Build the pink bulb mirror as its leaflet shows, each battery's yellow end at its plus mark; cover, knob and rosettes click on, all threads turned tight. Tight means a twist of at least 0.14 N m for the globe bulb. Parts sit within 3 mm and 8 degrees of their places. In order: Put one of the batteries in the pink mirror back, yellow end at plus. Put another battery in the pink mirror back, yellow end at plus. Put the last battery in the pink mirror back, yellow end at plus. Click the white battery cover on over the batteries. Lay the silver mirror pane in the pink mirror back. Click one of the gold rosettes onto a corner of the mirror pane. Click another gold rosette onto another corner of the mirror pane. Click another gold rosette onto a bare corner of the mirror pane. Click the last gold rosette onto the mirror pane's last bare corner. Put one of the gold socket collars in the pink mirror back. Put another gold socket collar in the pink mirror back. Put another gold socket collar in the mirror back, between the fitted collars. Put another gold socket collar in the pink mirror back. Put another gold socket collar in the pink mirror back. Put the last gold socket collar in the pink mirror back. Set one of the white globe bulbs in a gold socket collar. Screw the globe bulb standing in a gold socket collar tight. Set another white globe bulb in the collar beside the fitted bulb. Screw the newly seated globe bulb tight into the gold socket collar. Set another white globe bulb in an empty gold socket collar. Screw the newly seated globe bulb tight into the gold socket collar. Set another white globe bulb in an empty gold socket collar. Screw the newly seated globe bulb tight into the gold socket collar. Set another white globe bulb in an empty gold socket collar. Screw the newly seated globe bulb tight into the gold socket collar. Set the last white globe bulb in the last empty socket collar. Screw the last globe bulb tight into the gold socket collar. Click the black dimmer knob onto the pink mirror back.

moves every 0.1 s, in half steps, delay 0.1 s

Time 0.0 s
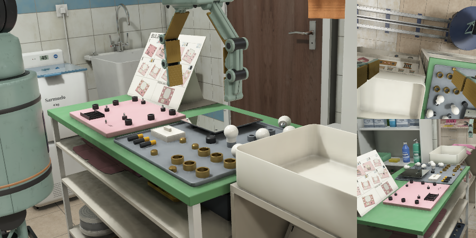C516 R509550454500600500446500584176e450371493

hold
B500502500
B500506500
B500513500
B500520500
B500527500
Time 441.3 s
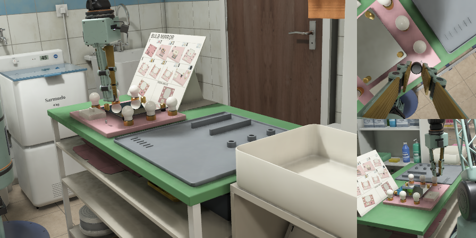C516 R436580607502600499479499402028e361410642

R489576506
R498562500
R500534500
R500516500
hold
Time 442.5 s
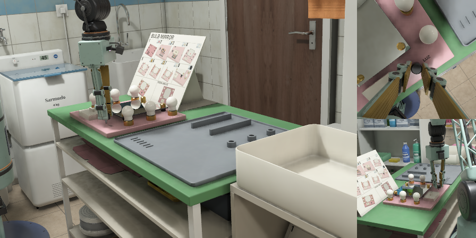C516 R433596609500600500479500402028e369416638

R500512500
R500512500
R500510500
R500512500
R500510500
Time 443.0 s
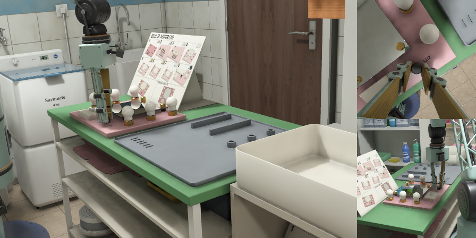C516 R433599609500600500479500402028e372418637

R500510500
R500514500
R500518500
hold
hold
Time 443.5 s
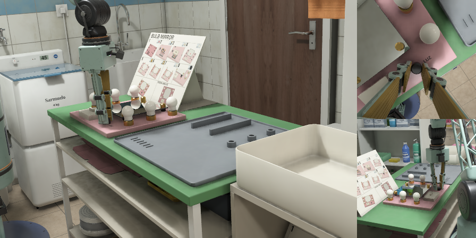C516 R433600609500600500479500402028e372418637

R500512500
R500506500
R500502500
R500500500
R500498500
hold
hold
R500498500500500500513
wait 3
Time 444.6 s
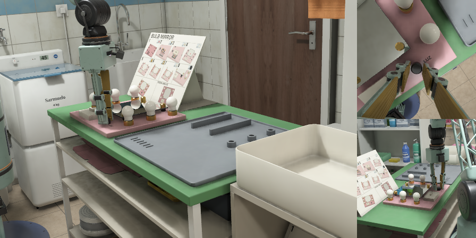C516 R433599609500600500479500402040e372418637

hold
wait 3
R500484500
R500464500
R500440500
R500426500500500500540
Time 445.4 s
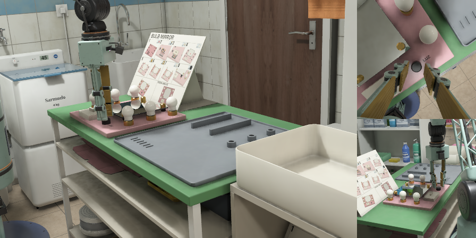C516 R433592609500600500479500402042e367414639

R500412500500500502540
R500402500500500502540
R502400500500500502540
R498400500
R500414500
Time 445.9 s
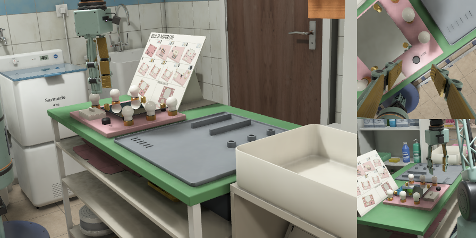C516 R433570609501600499479500402085e355407645

R500430500
R502454500
R500472500
R500486498
hold
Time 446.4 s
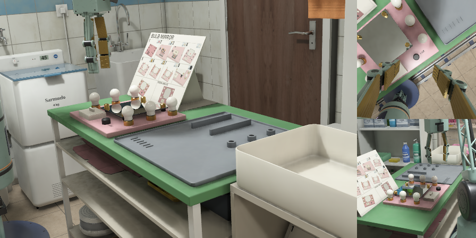C516 R433555609500600500479500402089e346402649

hold
hold
hold
hold
hold
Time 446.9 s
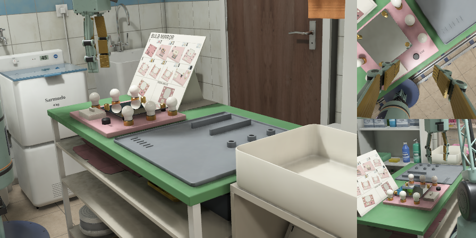C516 R433555608500600500479500402089e346402649

hold
hold
hold
hold
hold
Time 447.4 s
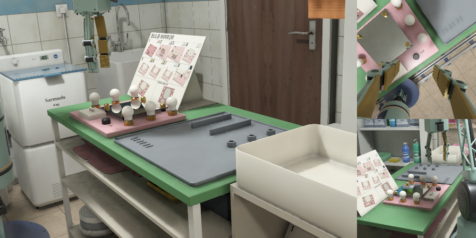C516 R433555608500600500479500402089e346402649

done
